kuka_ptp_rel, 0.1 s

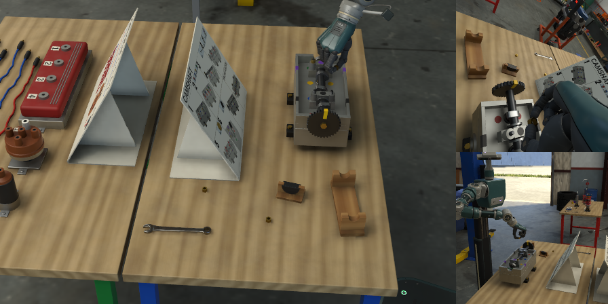R joints 71 60 -88 117 86 -46 -21, 440 -93 228, 0 0 -100, 30 95 0, 3, tips 17 34 106, 19 58 107, 6 45 64, -10 42 58, -22 41 52. Torso joints 862. Base. Camera 31 1519 1308, 32 -70 -64, -91 -41 0

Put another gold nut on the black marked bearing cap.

PTP_REL {A1 -0.13, A2 -0.72, A3 0.46, A4 -1.61, A5 3.59, A6 -1.42, A7 -5.98}
GRIP(0.0)
